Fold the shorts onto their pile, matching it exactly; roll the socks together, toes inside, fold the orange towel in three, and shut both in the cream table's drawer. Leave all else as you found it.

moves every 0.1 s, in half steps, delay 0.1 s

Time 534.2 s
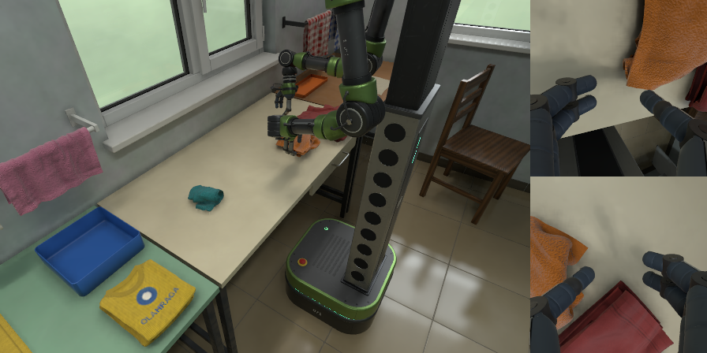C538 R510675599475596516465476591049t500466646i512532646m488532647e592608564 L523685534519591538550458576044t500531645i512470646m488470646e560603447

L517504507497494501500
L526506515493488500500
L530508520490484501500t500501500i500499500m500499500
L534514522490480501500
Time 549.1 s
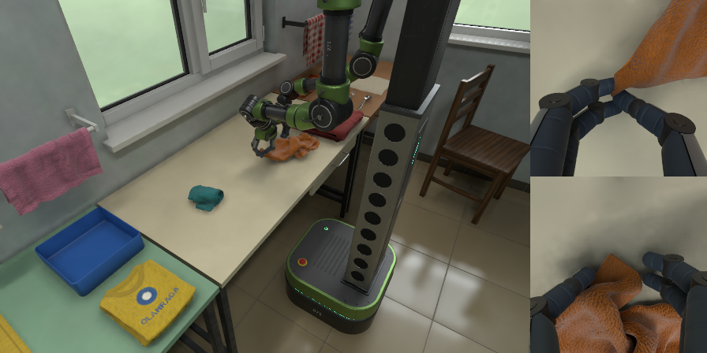C538 R505704581501600501575498566039t500472644i512529645m488529645e589608564 L487689527482598512597516516000t500503641i512492645m488498643e543608463

Rt500510498i500490499m500490499
Rt500504501i500494500
Rt500500502i500498501m500498501
Rt500497502i500502501m500501501
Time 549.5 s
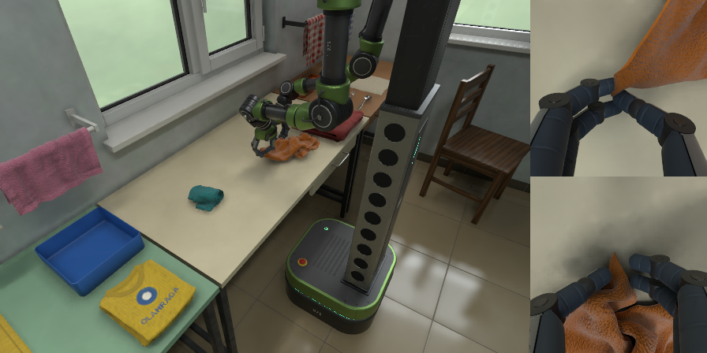C538 R506704581501600502575498566017t500484641i512518644m488518644e589608564 L487689527482598512597516516000t500503641i512492645m488498643e543608463

Rt500494503i500504502m500504502
Rt500492503i500505502m500506502
Rt500495502i500502501m500503501
R501500498t500496502
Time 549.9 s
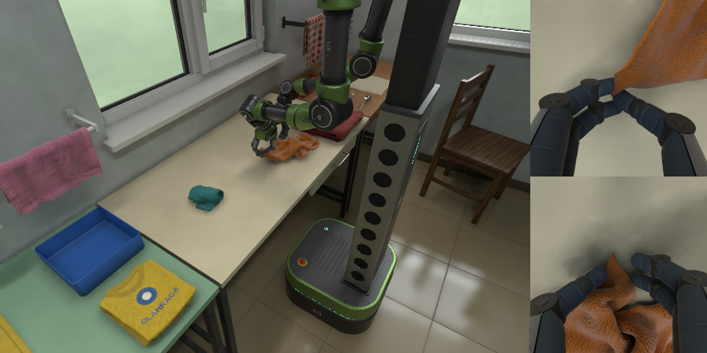C538 R505704581501600502575498566026t500479645i512522646m488522646e589608564 L487689527482598512597516516000t500503641i512492645m488498643e543608463

Rt500498501
R501500498501500498500t500504499i500496499m500496499
Rt500510497i500492498m500491498
Rt500518493i500486496m500486496
Rt500522490i500483494m500482494
Rt500517492i500485495m500485495
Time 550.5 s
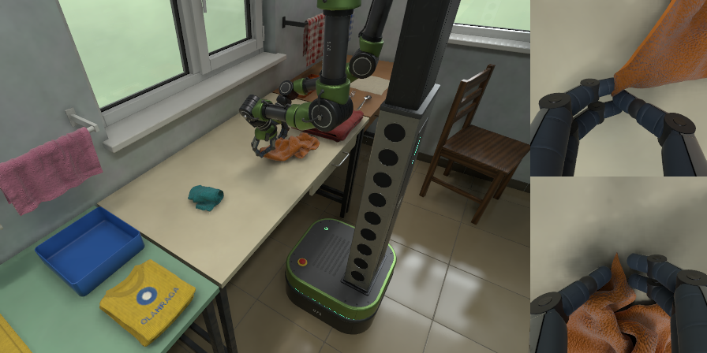C538 R505704581502600502575497566011t500487643i512515645m488515645e589608564 L487689527482598512597516516000t500503641i512492645m488498643e543608463

R501498498501500498500t500510496
Rt500505499i500496499m500491497
Ri500496500
Rt500504499m500491497
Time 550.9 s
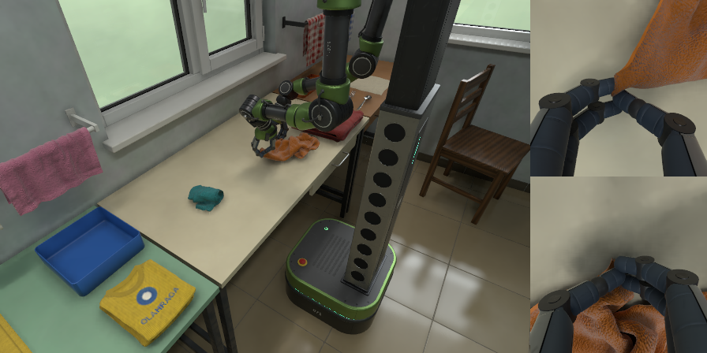C538 R505704581502600502575497566000t500498638i512505642m488509644e589608564 L487689527482598512597516516000t500503641i512492645m488498643e543608463

Rt500507497i500494498m500490496
Rt500509496i500492497m500489496
R503500499503500499500t500511495i500490496m500489495
Rt500513494i500489495m500487495
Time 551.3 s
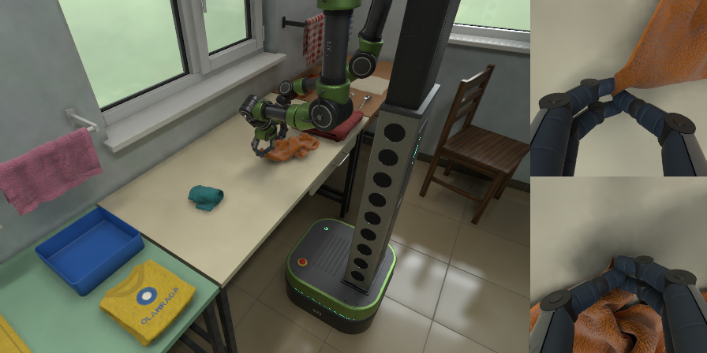C538 R505704581503600502575496566000t500498639i512504643m488505643e589608564 L487689527482598512597516516000t500503641i512492645m488498643e543608463

Rt500513493i500488495m500487494
Rt500513492i500488494
R500498500t500513493i500487494m500487494
hold
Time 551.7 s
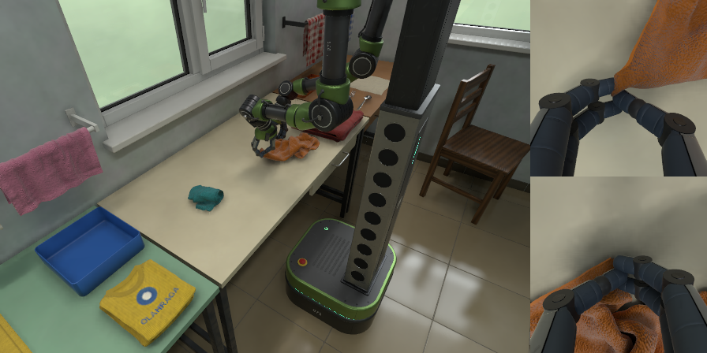C538 R506704581503600503575495566000t500500639i512503643m488503643e589608564 L487689527482598512597516516000t500503641i512492645m488498643e543608463

Rt500513493
Rm500487493
Rt500493506i500501503m500501503
hold
R503494499t500495505i500500502m500500502
R503490499t500489503i500507501m500506501
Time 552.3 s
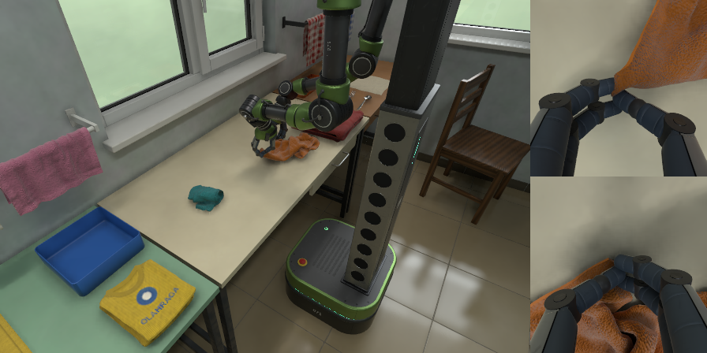C538 R505704581503600503575495566000t500497643i512505646m488505646e589608564 L487689527482598512597516516000t500503641i512492645m488498643e543608463

R503486499t500488502m500506500
R501480498t500491502i500504500m500504500
R501478498499494502500t500493500i500505500m500505500
R501478498499488502500t500497500i500504500m500505500
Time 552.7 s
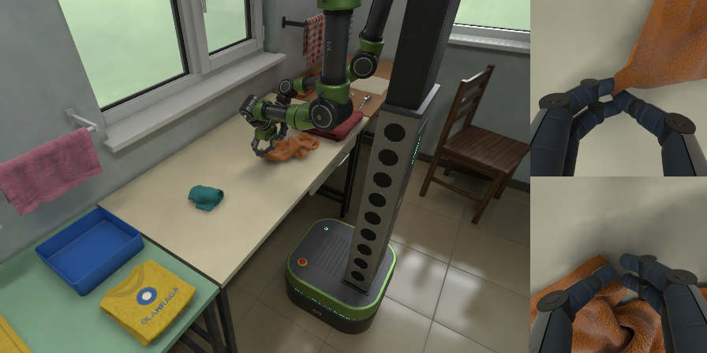C538 R505701581503600503575496566007t500486646i512510647m488510647e591608563 L487689527482598512597516516000t500503641i512492645m488498643e543608463

R500480500499478502500t500497500i500506500m500506500
R500482500499468502500t500498500
R500484500499462502500t500497500i500504500m500504500
R502486501499460502500i500503500m500503500
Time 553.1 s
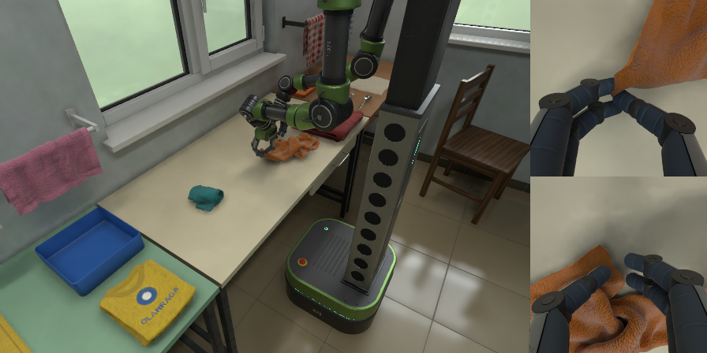C538 R505698581502600503567497574015t500483646i512515647m488515647e590608563 L487689527482598512597516516000t500503641i512492645m488498643e543608463

R502488501499460502500t500497500i500504500m500504500
R502488501500460504500t500497500
R500488500500460504500t500496500i500504500m500504500
R500490500501460503500
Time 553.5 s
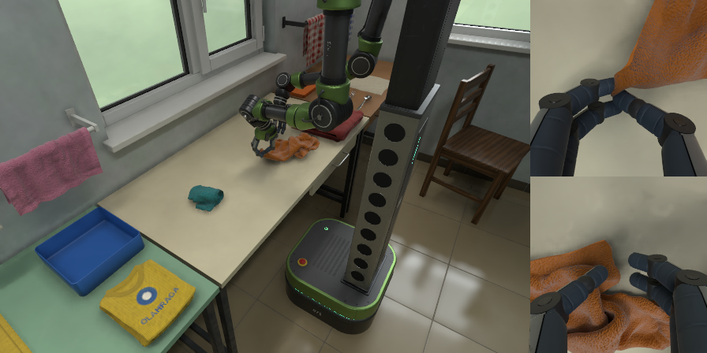C538 R505696582499600503546498589022t500480646i512519647m488519647e588608564 L487689527482598512597516516000t500503641i512492645m488498643e543608463

R500490500499460502500t500496500i500504500m500504500
R500492500500460500500
R500492500500460500500t500497500i500504500m500504500
R500492500503460499500t500497500
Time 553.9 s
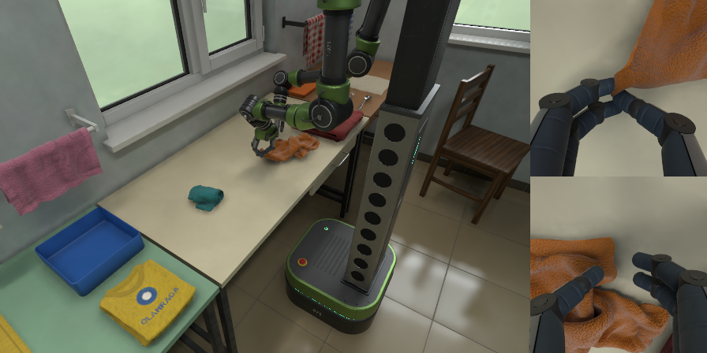C538 R505694582497600502522499598030t500476646i512523647m488523647e585608566 L487689527482598512597516516000t500503641i512492645m488498643e543608463

R500492500503460499500i500503500m500503500
R501492498503460499500t500497500i500503500m500503500
R501492498500460500500i500503500m500503500
R501494498500460500500t500497500i500503500m500503500
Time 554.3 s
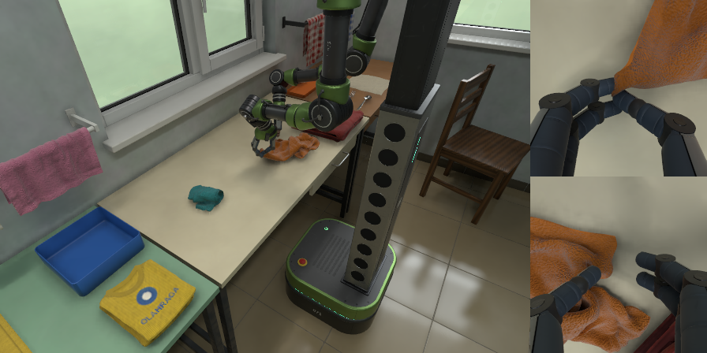C538 R505693582496600503493497600038t500472646i512527647m488527647e581607567 L487689527482598512597516516000t500503641i512492645m488498643e543608463

R500494500503462499500
R500494500503466499500i500502500m500502500
R500496500503474499500
R501498498500480500500
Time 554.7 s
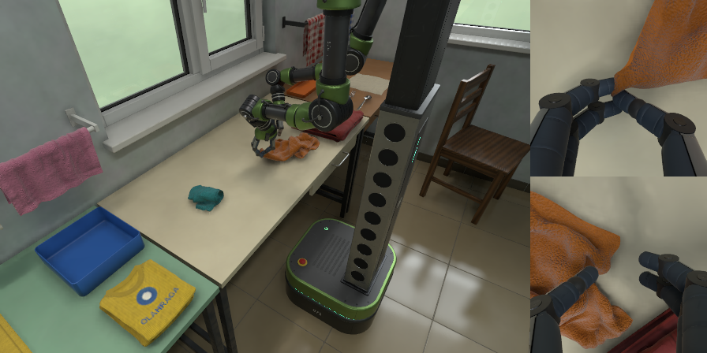C538 R505692582495600503471496595042t500470646i512529647m488529647e578606568 L487689527482598512597516516000t500503641i512492645m488498643e543608463

R501498498500488500500
hold
hold
hold
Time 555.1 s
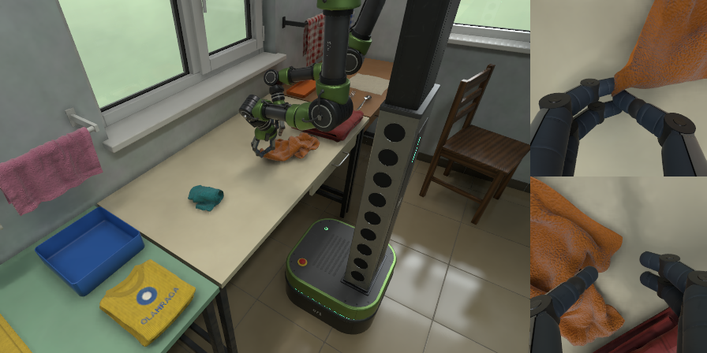C538 R505692582495600503464496593043t500470646i512530647m488530647e577606568 L487689527482598512597516516000t500503641i512492645m488498643e543608463

R498500499500496500500
R497500498500488500500
R492502493501480498500
R492504491501474498500
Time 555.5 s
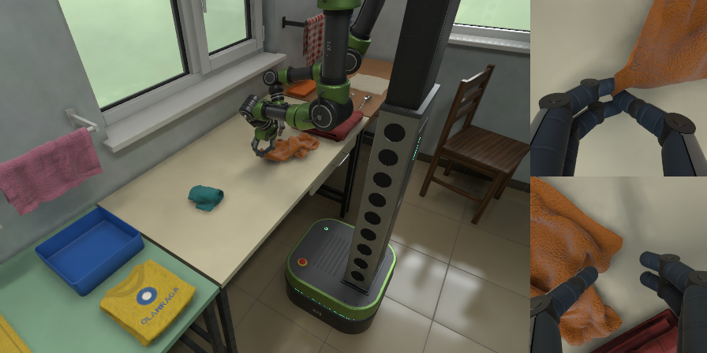C538 R504692581495600502460496591043t500470646i512530647m488530647e576606568 L487689527482598512597516516000t500503641i512492645m488498643e543608463

R490508490499470497500
R490510490499466497500i500499500m500499500
R490514490499462497500
R491514492499462497500
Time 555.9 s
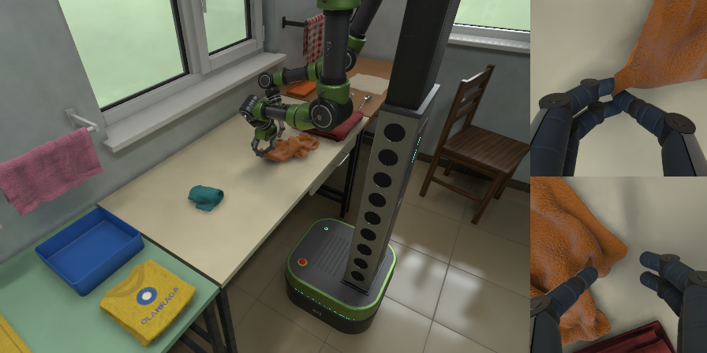C538 R501694580497600501440497580043t500470646i512529647m488529647e569603569 L487689527482598512597516516000t500503641i512492645m488498643e543608463

R494516494499462497500
R498518496499464497500
R499522497499474497500
R501524498499484497500t500501500i500499500
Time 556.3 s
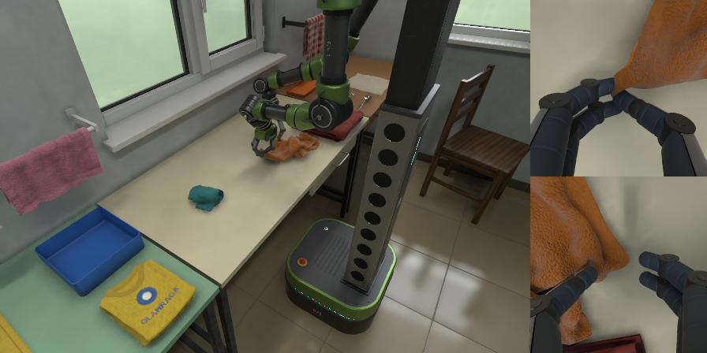C538 R501697579498600500425498566042t500470646i512529647m488529647e563601570 L487689527482598512597516516000t500503641i512492645m488498643e543608463

R500524500499494497500
R500524500499498497500
R503522499
R503516499498500499500
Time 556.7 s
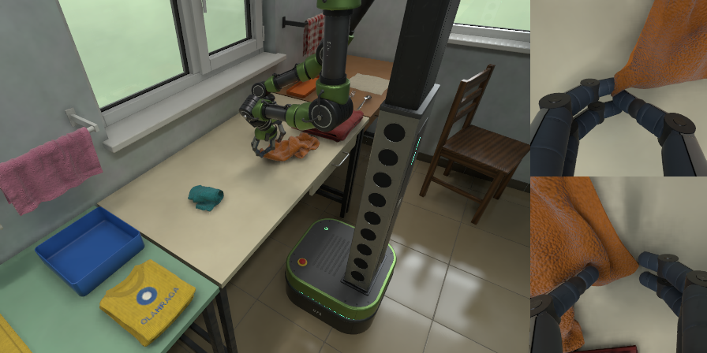C538 R500702579500600500422500563041t500470646i512528647m488529647e557598571 L487689527482598512597516516000t500503641i512492645m488498643e543608463

R503510499
hold
hold
R503502499t500500499
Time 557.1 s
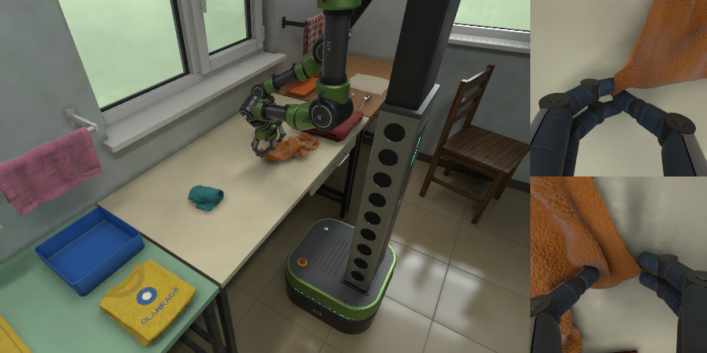C538 R500704579501600499422501563040t500471645i512528647m488529647e553596572 L487689527482598512597516516000t500503641i512492645m488498643e543608463

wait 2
Rt500499500
Rt500501501i500498500m500497500
R504500498t500504500i500495499m500495499
Rt500510498i500490498m500490498
R505502496t500518494i500485495m500485495
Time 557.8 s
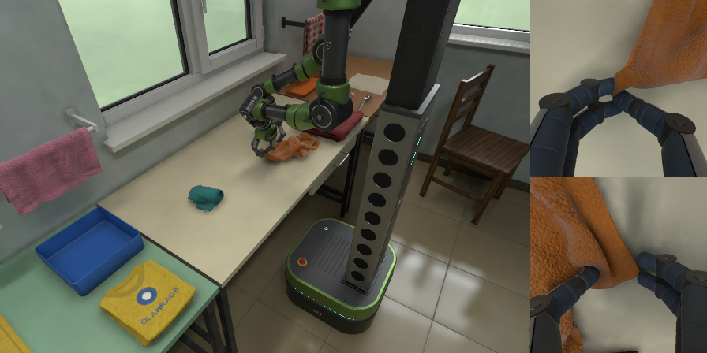C538 R501704578501600499422501563036t500472645i512525647m488526647e553597572 L487689527482598512597516516000t500503641i512492645m488498643e543608463

R506502497t500520493i500484495m500484495
R506500497t500514496i500488497m500488497
R506500497t500505500i500494500m500495500
R506498497t500500502i500498501m500499501
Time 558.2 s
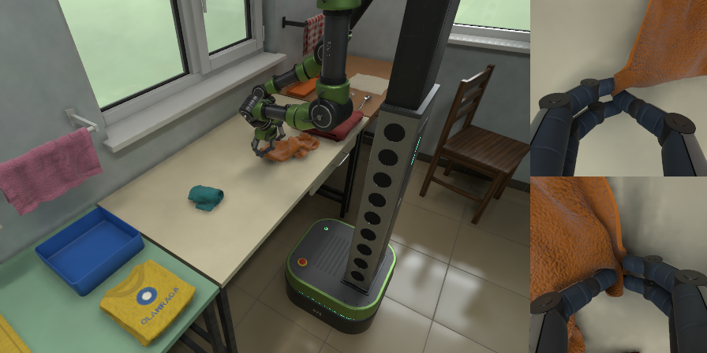C538 R501704578500600499422501563005t500490640i512512643m488511643e555597572 L487689527482598512597516516000t500503641i512492645m488498643e543608463

R506500497t500498502i500499501m500500501
R507500495t500497502i500500501m500501501
Rt500497502m500501501
R507500495t500497502
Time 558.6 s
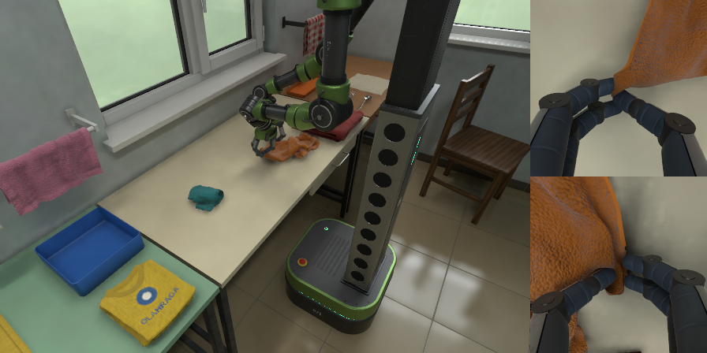C538 R502704577500600499422501563007t500488642i512513645m488513644e556598571 L487689527482598512597516516000t500503641i512492645m488498643e543608463

Rt500499501i500499500m500499500
R507500495t500503499i500496499m500496499
Rt500507498i500493498m500493498
R506500497t500512495i500488496m500489496
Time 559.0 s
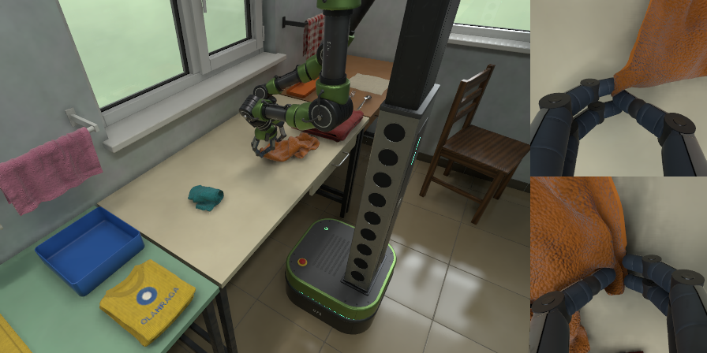C538 R503704577500600499422501563005t500489642i512512645m488511644e558599571 L487689527482598512597516516000t500503641i512492645m488498643e543608463

R506500497502500501500t500514493i500486494m500487495
Rt500516492i500485494m500487495
R506500497t500517491i500485493m500486494
Rt500517491i500484493m500486494
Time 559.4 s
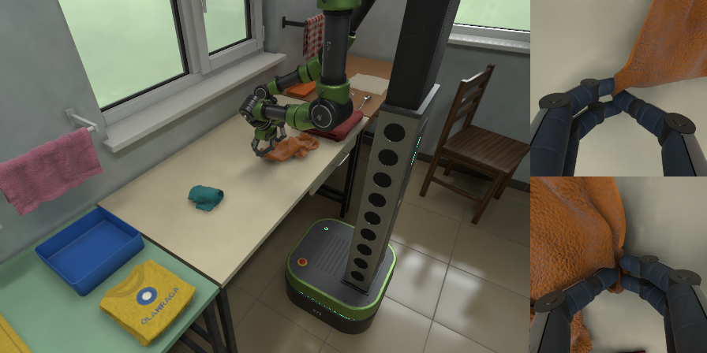C538 R503704576500600500422500563001t500491642i512509645m488508644e559599570 L487689527482598512597516516000t500503641i512492645m488498643e543608463

R506500497t500518491
R504500498
Ri500484493m500485494
Ri500483492m500485493
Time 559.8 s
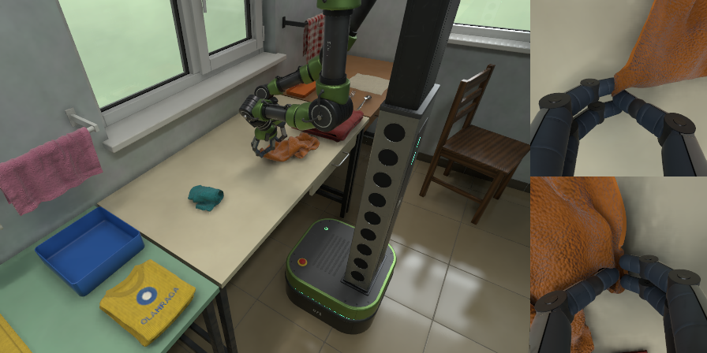C538 R504704576500600500422500563000t500492642i512509645m488508645e560600570 L487689527482598512597516516000t500503641i512492645m488498643e543608463

hold
Rm500484492
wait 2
R503494499501504503500 L501496498
R504486500502508504500 L498492499501500503500
R508476502503514506500 L498488499
R511466504506518510500 L497486501502500504500
R515460506506522513500t500518490 L496484500
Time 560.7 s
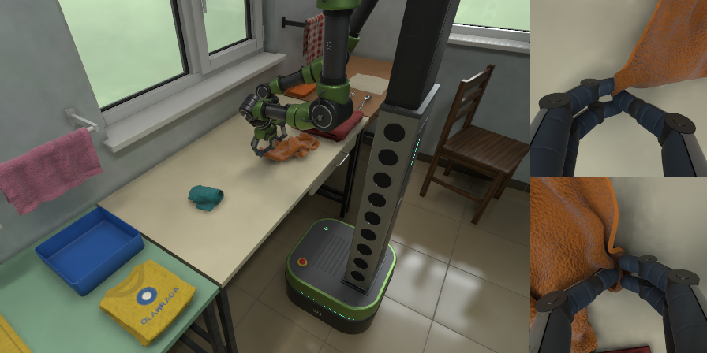C538 R504702576498600501425498566000t500492642i512508645m488508645e564602569 L486688527481597513597517516000t500503641i512492645m488498643e543608463

R518456508505526515500 L495482501502500504500
R519454511504530516500 L494482503502500504500
R521456512504532516500 L494482503504500505500
R524456514504532516500 L491482504503500506500
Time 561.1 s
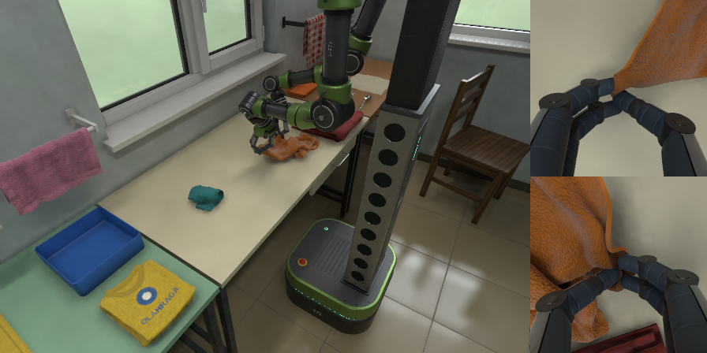C538 R507693578489599506439488578000t500492642i512508645m488508645e582607565 L485685528479597514597519516000t500503641i512492645m488498643e544608462

R525458517504532516500 L491484504
R525460517504530516500 L490484506502500504500
R523466516505526515500 L490484506502500504500
R518474513505522512500t500516491i500485493m500485493 L493488505502500504500
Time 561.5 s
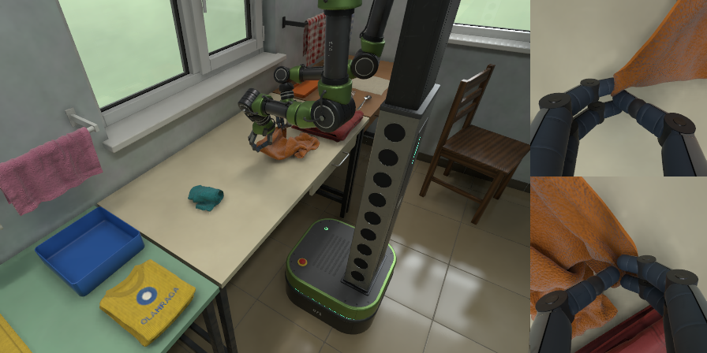C538 R511686581482598511455482587000t500494641i512507644m488507644e592608562 L483683529476596516596521516000t500503641i512492645m488498643e544608462

R515480511502516508500t500511495 L495492504502500504500
R508488507501510505500
Rt500492507i500503504m500503504
Rt500493507m500503504
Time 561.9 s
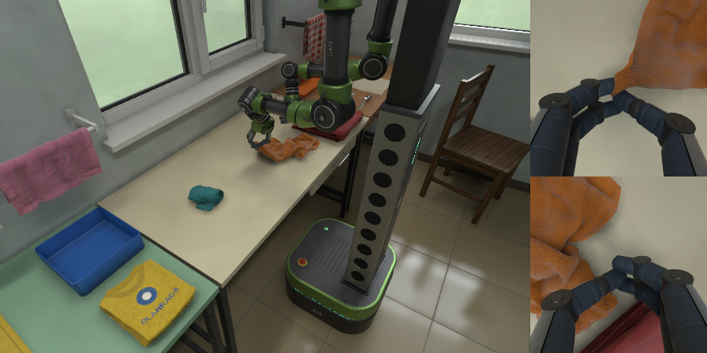C538 R513682583477596515466478591000t500499639i512503643m488503642e599609560 L482681530474595517596523517000t500503641i512492645m488498643e544608462

Ri500501503m500501503
Rt500499502i500501501m500501501
Rt500510495i500491496m500492496
Rt500520488i500483491m500484492
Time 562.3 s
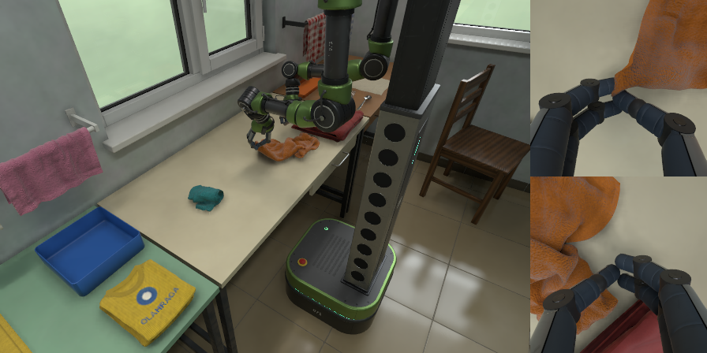C538 R513682583477596515467477592000t500494645i512505646m488505646e599609560 L482681530474595517596523517000t500503641i512492645m488498643e544608462

Rt500524485i500479489m500480490
Rt500516490i500486493m500486493
R498498499t500509495i500492496m500492496
R495498497t500502499i500497499m500498499
R489496496500498500500t500501499i500499499m500499499
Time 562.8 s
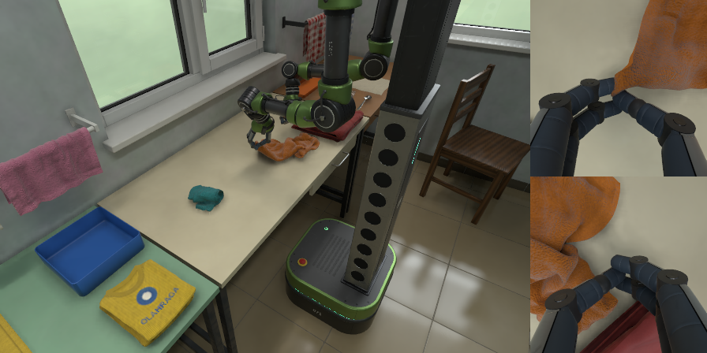C538 R513682583477596515467477592000t500498643i512501645m488501645e599609560 L482681530474595517596523517000t500503641i512492645m488498643e544608462

R483494493501496498500t500497500i500503500m500503500
R477494492501494498500t500490501i500511501m500510501
R474494490499494497500t500488502i500513502m500512502
R472494489499492497500t500489502i500512502m500511502
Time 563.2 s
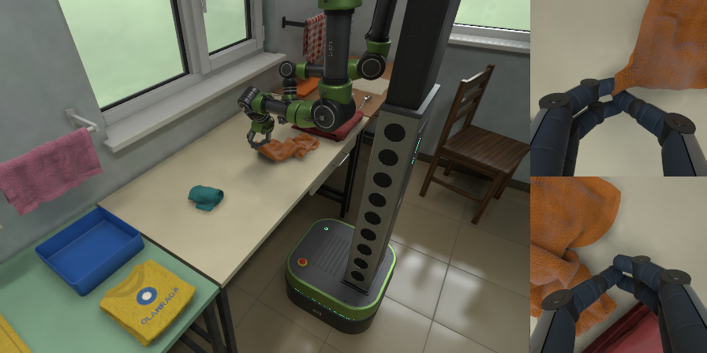C538 R510682582477596515465477591000t500494643i512505645m488505645e596609561 L482681530474595517596523517000t500503641i512492645m488498643e544608462

R472492489501492498500t500492501i500508501m500508501
R472492489501492498500t500493501i500507500m500507500
R474492490501494498500m500505500
R475494491499494497500t500495500i500505500m500506500
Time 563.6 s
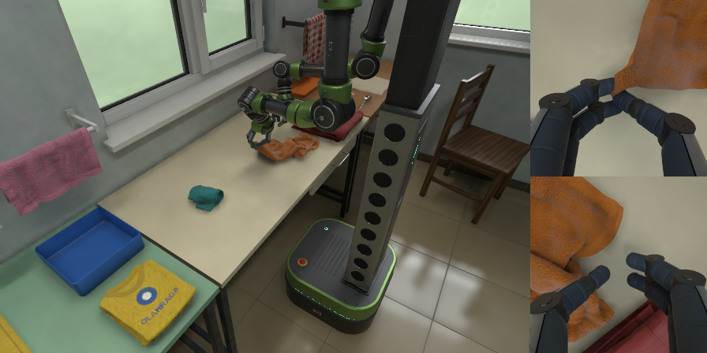C538 R505681580478597514460478589018t500481645i512517647m488517647e591608562 L482681530474595517596523517000t500503641i512492645m488498643e544608462

R477496492500494496500t500497500i500503500m500504500
R479496493499494497500t500496500i500505500m500505500
R479494493501494498500t500497500
R482494492499494497500t500495500i500505500m500505500
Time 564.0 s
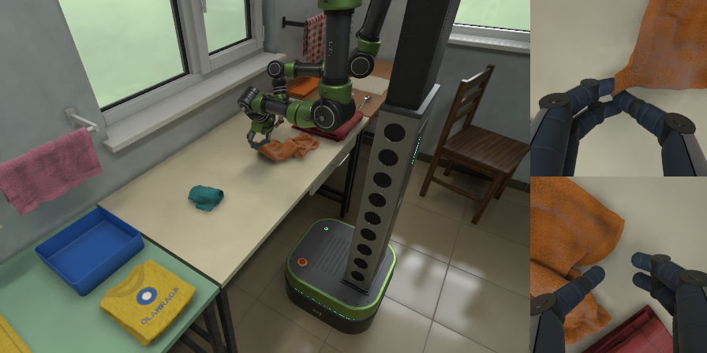C538 R499680579480597513456479587030t500476645i512523647m488523647e585608564 L482681530474595517596523517000t500503641i512492645m488498643e544608462

R481494494
R481496494498496496500t500495500i500505500m500505500
R482496495499496497500t500496500m500504500
R483496493499496497500t500495500i500506500m500506500
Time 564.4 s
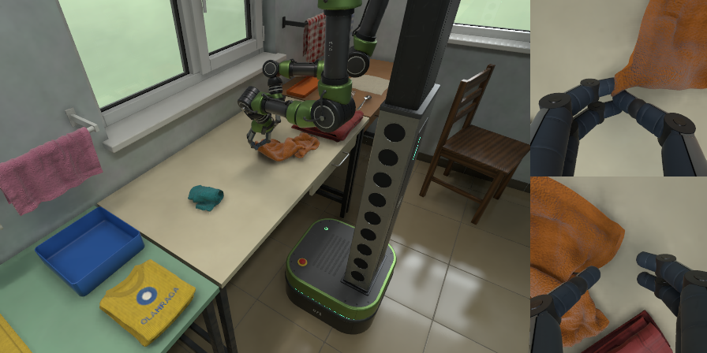C538 R496679578481597512453480586038t500472645i512527647m488527647e581607565 L482681530474595517596523517000t500503641i512492645m488498643e544608462

R485496494499496497500t500496500m500504500
R485496494498496496500t500494500i500506500m500506500
R485498494498496496500t500496500m500504500
R487498495498496496500t500495500i500505500m500505500
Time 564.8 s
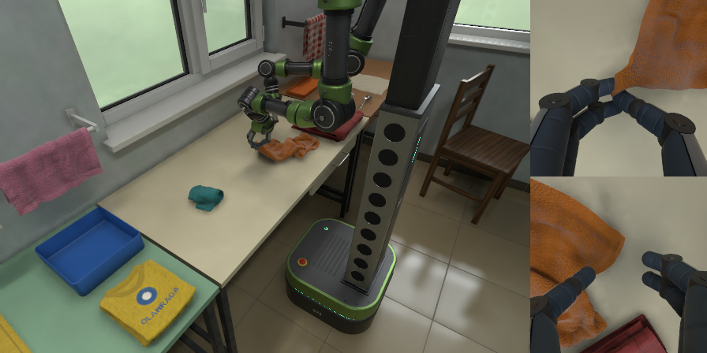C538 R493679577483598511451482585049t500466645i512533647m488532647e577606565 L482681530474595517596523517000t500503641i512492645m488498643e544608462

R489498496
R493498496499498497500t500497500i500503500m500504500
R495498497499498497500t500498500
hold
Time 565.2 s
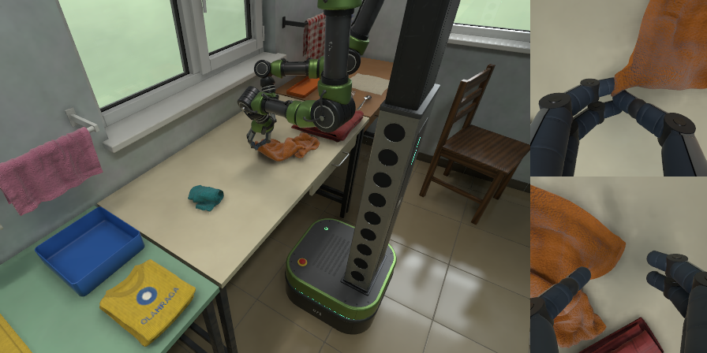C538 R491679576485598510449484584058t500462645i512537647m488537647e573605566 L482681530474595517596523517000t500503641i512492645m488498643e544608462

hold
hold
R503500499
R503508499e497508501 L503496499e500508500
R503518499e497518501 Le501518498
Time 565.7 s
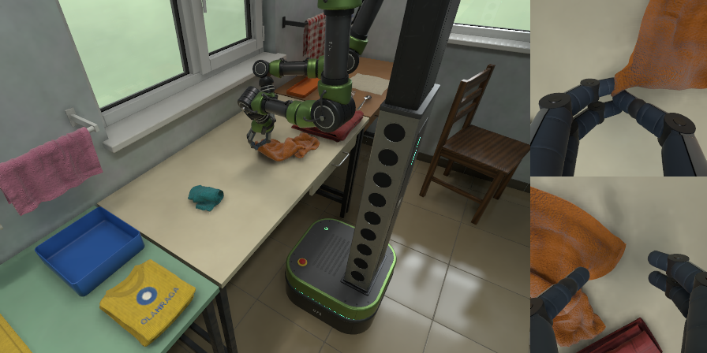C538 R490679576485598510448484584061t500461645i512538647m488539647e572605566 L482681530474595517596523517000t500503641i512492645m488498643e544608462

R501528498e497530501 Le503530499
R500534500e497538501 Le501538498
R500538500e498542499 L500498500e501542498
R502538501e500540500 Le501540498
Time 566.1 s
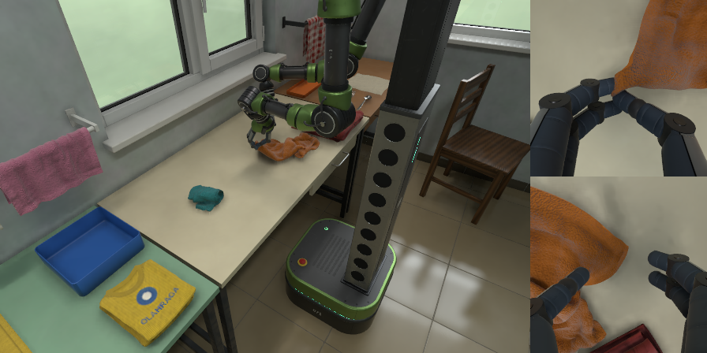C538 R490684576486598509448484584061t500461645i512538647m488539647e572609566 L482681530474595517596523517000t500503641i512492645m488498643e545613461

R503534499e500536500 L501500498e500536500
R503528499e500530500 L503500499e500530500
R503518499e498520499 Le500520500
hold
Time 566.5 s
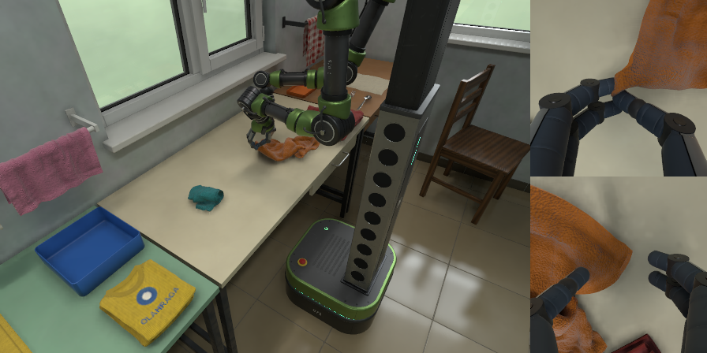C538 R490690576485598510448484584061t500461645i512538647m488539647e572616566 L482681530474595517596523517000t500503641i512492645m488498643e545619461

hold
hold
R502504501499498497500
R501508503497496494500m500499500
R500516504494494490500
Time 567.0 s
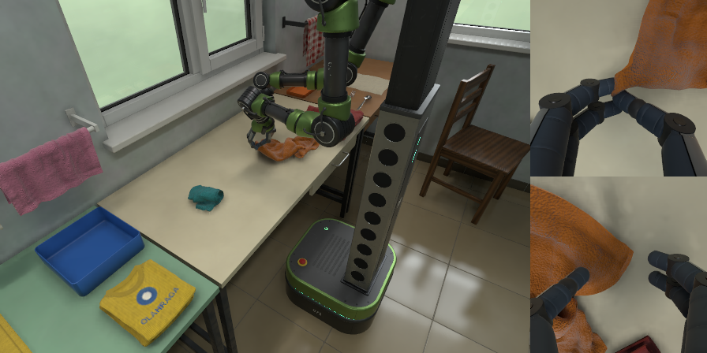C538 R490691576486599509447485584061t500461645i512538647m488539647e571617567 L482681530474595517596523517000t500503641i512492645m488498643e545621461

R499520506494494487500t500501500i500499500
R501526505491494483500m500499500
R501528505491492483500
R501530503492494486500
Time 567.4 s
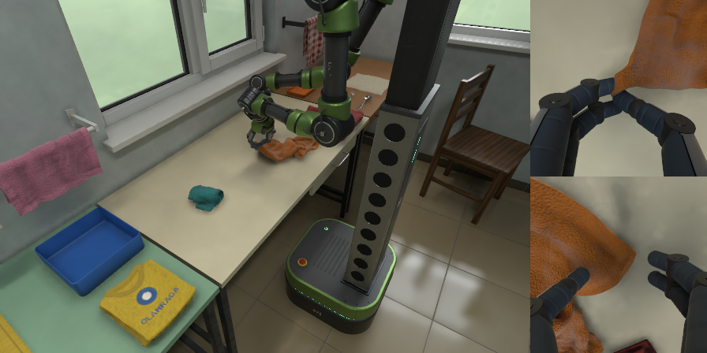C538 R490695577493600505444492582060t500461645i512538647m488538647e565615568 L482681530474595517596523517000t500503641i512492645m488498643e545621461

R502530501495496493500
R503530499498498496500t500501500m500499500
R503526499498500499500
R503520499498500499500
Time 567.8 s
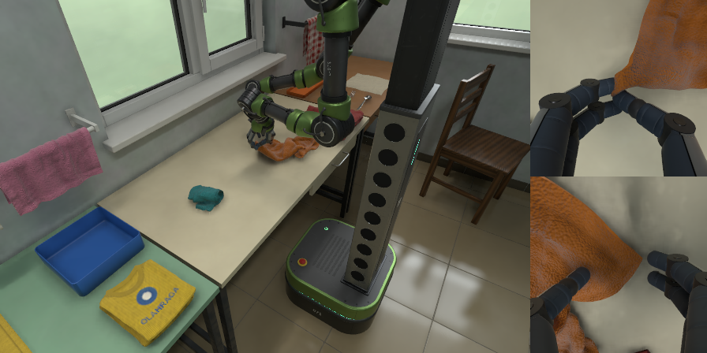C538 R490701577500600501441499581059t500462645i512537647m488538647e557611571 L482681530474595517596523517000t500503641i512492645m488498643e545621461

R503516499
hold
hold
L500500500
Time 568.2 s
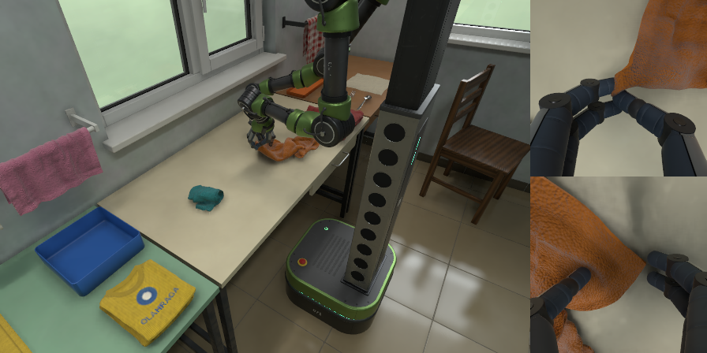C538 R490704577501600500441501580058t500462645i512537647m488537647e554610572 L482681530474595517596523517000t500503641i512492645m488498643e545620461

hold
hold
R504504498
Rt500507499i500495499m500495499
R505504496t500515497i500488498m500488498
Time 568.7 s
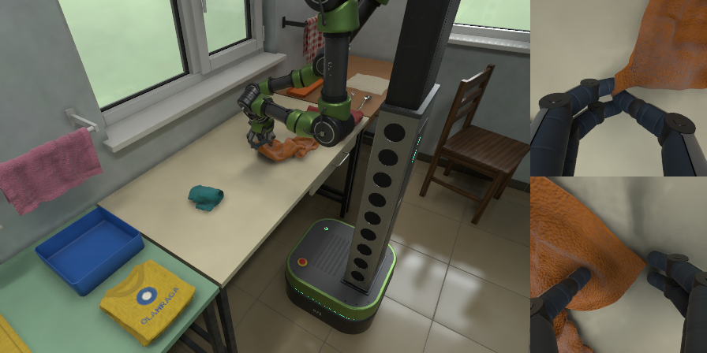C538 R490704577501600499441501580058t500462645i512537647m488537647e554609572 L482681530474595517596523517000t500503641i512492645m488498643e545621461

R505502496t500525494i500481496m500481496
R505502496t500526492i500479495m500479495
R505500496t500518495m500485497
R506500494t500506500i500492500m500493500
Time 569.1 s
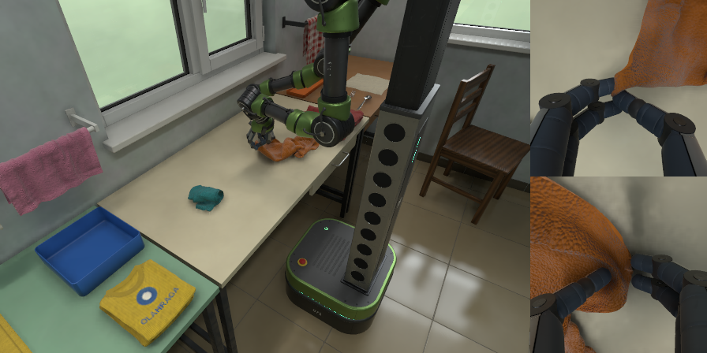C538 R491704576501600500441501581013t500487639i512518643m488517643e555610571 L482681530474595517596523517000t500503641i512492645m488498643e545621461

R506498494t500499503i500498501
R506498494t500494504i500503502m500503502
R506498494t500489505i500507503m500507503
Rt500486505i500510503m500510503
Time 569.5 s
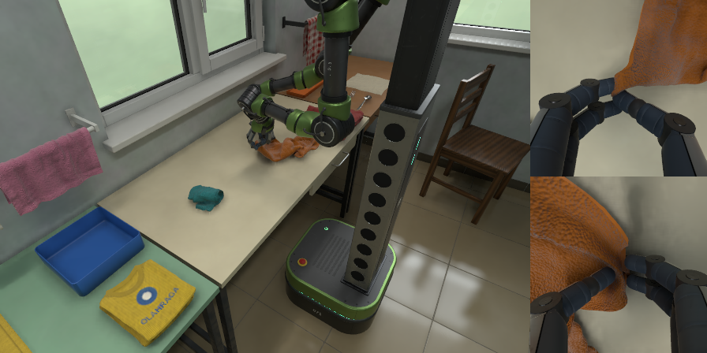C538 R491704575500600500441500581012t500487642i512515644m488516644e556611571 L482681530474595517596523517000t500503641i512492645m488498643e545621461

R505500496t500490503i500507502m500506502
R506502494t500491503m500503501
Rt500497501i500501500
R506504494t500502500i500497500m500497499
